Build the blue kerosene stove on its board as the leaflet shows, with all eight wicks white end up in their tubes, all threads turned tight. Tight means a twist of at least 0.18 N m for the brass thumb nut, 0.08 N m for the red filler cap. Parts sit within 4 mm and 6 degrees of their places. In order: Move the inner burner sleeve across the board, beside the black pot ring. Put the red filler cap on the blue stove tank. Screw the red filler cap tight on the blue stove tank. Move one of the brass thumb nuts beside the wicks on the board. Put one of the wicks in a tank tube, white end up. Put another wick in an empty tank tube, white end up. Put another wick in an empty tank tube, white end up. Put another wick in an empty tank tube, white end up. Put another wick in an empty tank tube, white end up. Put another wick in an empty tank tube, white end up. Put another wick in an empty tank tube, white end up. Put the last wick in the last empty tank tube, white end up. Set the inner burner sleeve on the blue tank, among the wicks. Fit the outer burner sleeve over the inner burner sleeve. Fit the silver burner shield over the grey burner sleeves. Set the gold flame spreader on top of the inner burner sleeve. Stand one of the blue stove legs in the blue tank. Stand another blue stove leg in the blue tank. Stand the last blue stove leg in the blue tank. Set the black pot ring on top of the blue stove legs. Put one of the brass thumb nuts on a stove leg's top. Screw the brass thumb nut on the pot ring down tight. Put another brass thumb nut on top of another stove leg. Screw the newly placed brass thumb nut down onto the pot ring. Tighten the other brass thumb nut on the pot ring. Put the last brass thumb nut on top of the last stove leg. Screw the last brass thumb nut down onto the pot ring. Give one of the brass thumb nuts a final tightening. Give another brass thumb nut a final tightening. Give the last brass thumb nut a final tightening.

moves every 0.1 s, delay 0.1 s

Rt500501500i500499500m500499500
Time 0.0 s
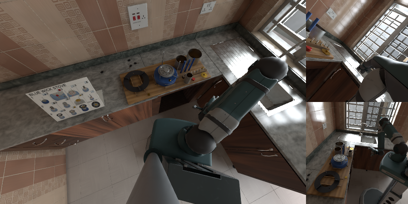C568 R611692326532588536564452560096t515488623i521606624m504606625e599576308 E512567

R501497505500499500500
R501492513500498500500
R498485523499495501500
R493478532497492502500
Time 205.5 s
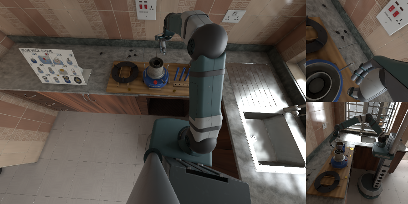C568 R522643409511596474478528593018t515531624i524563625m506564625e538554315 E512567

R548516513499499496500
R548516513499499497500
R549517512500499497500
R550517512500498496500
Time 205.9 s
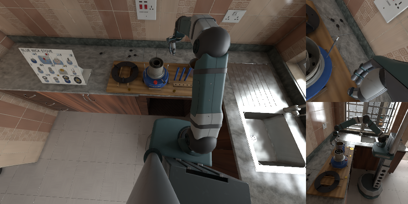C568 R539649414516595473478530593018t515531624i524563625m506564625e543559320 E512567

R550517513499498496500
R550517513499498497500
R550517513499498497500
R551517513499498497500
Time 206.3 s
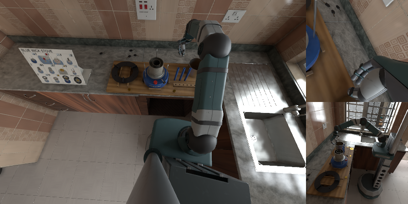C568 R560656419521594472477533592018t515531624i524563625m506564625e552567325 E512567

R551517513499498497500
R548518513499498497500
R542519511500498497500
R531518508500499498500
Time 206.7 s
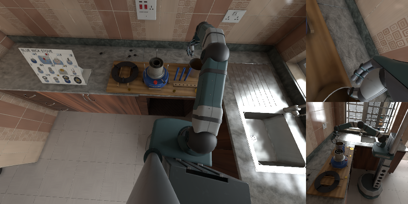C568 R581664424526592470476536590018t515531624i524563625m506564625e561581331 E512567

R520514505
R510508503
hold
hold
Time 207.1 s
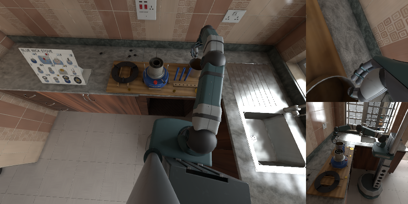C568 R590670427528591470476537590018t515531624i524563625m506564625e565592334 E512567

hold
R501504503
R502509505
R503514506
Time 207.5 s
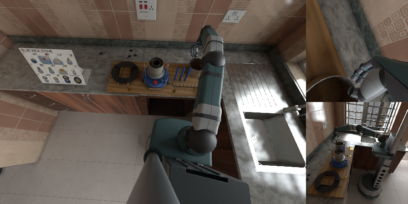C568 R591670428528591471476536590018t515531624i524563625m506564625e565593334 E512567

R503516505500501500500
R502515503
R501512501
R500507500
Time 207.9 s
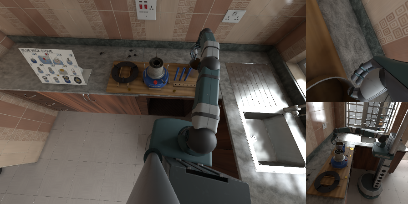C568 R592677429527591470477536590018t515531624i524563625m506564625e566603336 E512567

hold
hold
hold
Rt500504500i500496500m500496500
hold
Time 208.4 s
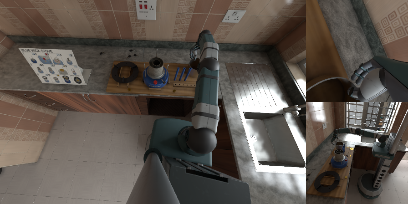C568 R592678429527591470477536590018t515531624i524563625m506564625e566603336 E512567

Ri500496500m500496500
Rt500503500i500495500m500496500
Rt500503500m500496500
Rt500503500i500495500m500496500
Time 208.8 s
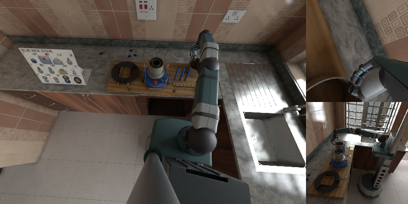C568 R592678429527591470477536590009t515535624i524559625m506559625e566603336 E512567

Rt500503500i500495500m500496500
Rt500503500i500495500m500496500
Rt499503500i499500500m500496500
Rt499500500i499499499m500498500
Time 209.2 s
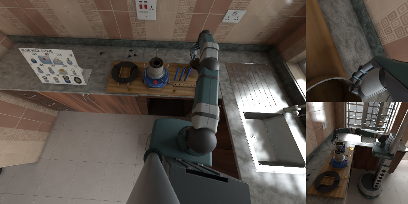C568 R592678430527591470477536590001t516538624i525554626m506554625e566603336 E512567

Rt500505498i498496498m500499499
R501500500t501511496i498492497m500496497
Rt502516494i498490497m500494496
Ri498491497
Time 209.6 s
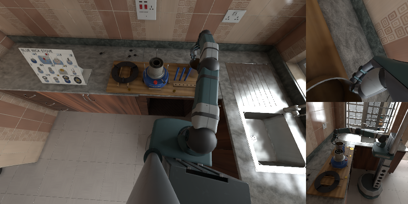C568 R592678430527591470477536590000t515540624i524552625m506551624e566603336 E512567

R499495499
R497487499500499500500
R494475499
R490463498500498500500
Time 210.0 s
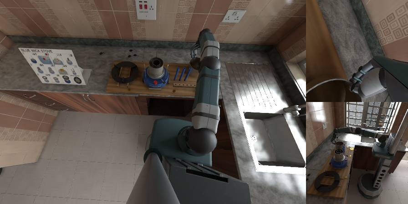C568 R591675429528592471476536590000t516539624i524552625m507552624e566601335 E512567

R486455496499498500500
R485450496499498500500
R485449496499498500500
R484448496499498500500
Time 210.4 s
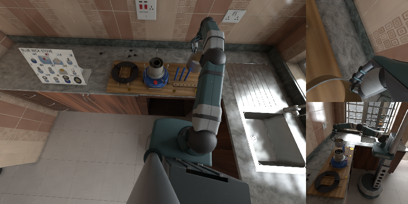C568 R585656429529592472474536590000t516539624i524552625m507551624e563588333 E512567

R480450495499497500500
R474454493500496500500
R466461491500495500500
R458470489500494500500
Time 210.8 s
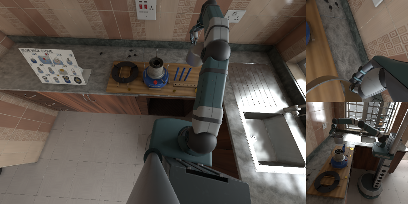C568 R576636426530592474469536588000t516540624i523552625m507551624e558576329 E512567

R452478488499494500500
R450482487499493501500
R450483487500493500500
R450483487500493500500
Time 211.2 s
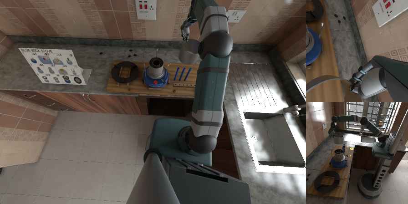C568 R556627422532592477460535585000t516540624i523552625m507551624e550564323 E512567

R450484486500493500500
R449484486500493500500
R449483487500492500500
R449483487500492500500
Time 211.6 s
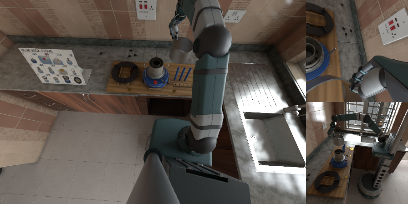C568 R535620416534592481451534580000t516540624i523552625m507551624e542556317 E512567

R449484487500492500500
R449484486500492501500
R449484486500492501500
R449484487500492501500
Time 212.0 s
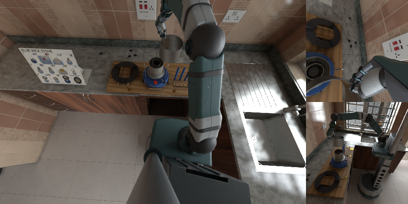C568 R514613411535593486442533574000t516540624i523552625m507551624e534553313 E512567

R451491487499492500500t501515494i499493497m499496498
R454504488499493500500
R465520491500495501500
R482534495
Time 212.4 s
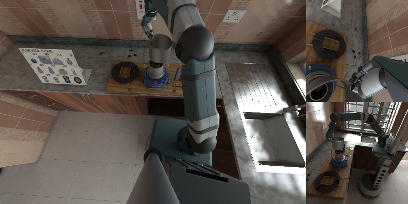C568 R494612407536593490434533567000t515540624i524551625m506552624e526553311 E512567

R495535498500499500500
R500528499
R500517500
R500507499
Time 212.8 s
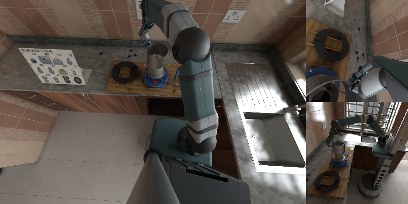C568 R491625406536593491433533566000t515540624i525552625m506552624e524554312 E512567

hold
R501499500
hold
hold
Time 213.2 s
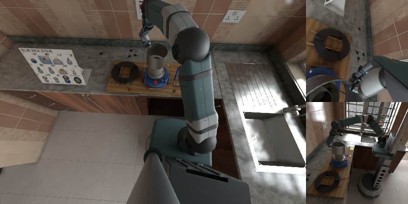C568 R491626406536593491433533566000t515540624i525552625m506552624e524554312 E512567

R499499498499498499500
R498499496499495498500
R497499495499493497500
R497499494499492497500
R497499494499492497500
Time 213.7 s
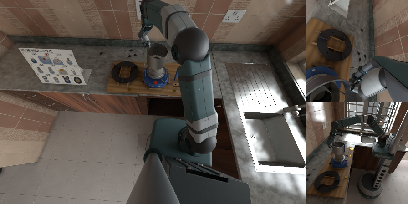C568 R490626405539592492429535562000t515540624i525552625m506552624e523554312 E512567

R497499494499493497500
R497499495499493497500
R497499495499494498500
hold
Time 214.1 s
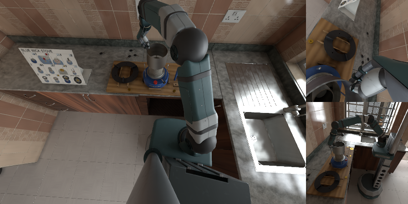C568 R489626403543590496424538553000t515540624i525552625m506552624e522554311 E512567

hold
hold
hold
hold
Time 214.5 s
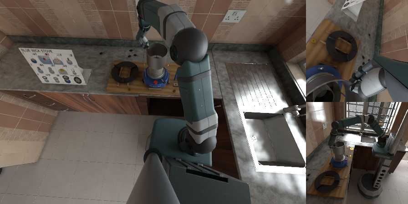C568 R488626402543590497423539551000t515540624i525552625m506552624e522554311 E512567

R501499500500499499500
hold
hold
R502507500
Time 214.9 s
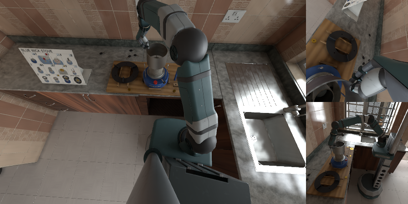C568 R488626402544590497423539551000t515540624i525552625m506552624e522554311 E512567

R502517500
R501527500
R501532500
R501535500
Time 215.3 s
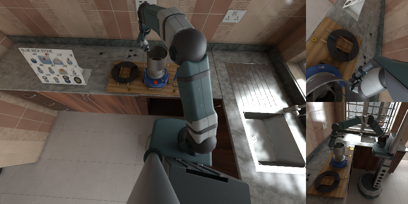C568 R488632402544590497423539551000t515540624i525552625m506552624e522555312 E512567

R501535500
R501531500
R500524500
R500517500t502516494m500496499
